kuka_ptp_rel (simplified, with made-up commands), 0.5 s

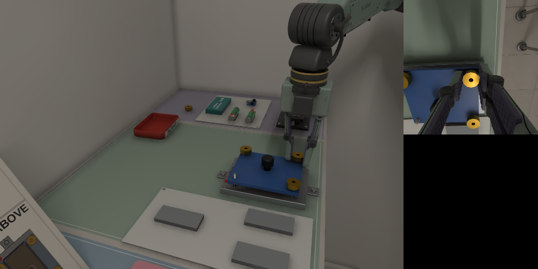R joints 69 111 -87 123 -71 81 157, 620 -30 878, 0 0 -100, -97 22 0, 23. Torso joints 618. Camera 709 532 1204, 17 -87 -46, -98 -18 -3

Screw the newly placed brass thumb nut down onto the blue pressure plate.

PTP_REL {A1 -0.07, A2 0.07, A3 -0.28, A4 -0.05, A5 -0.31, A6 -0.23, A7 1.01}
GRIP(19.6)
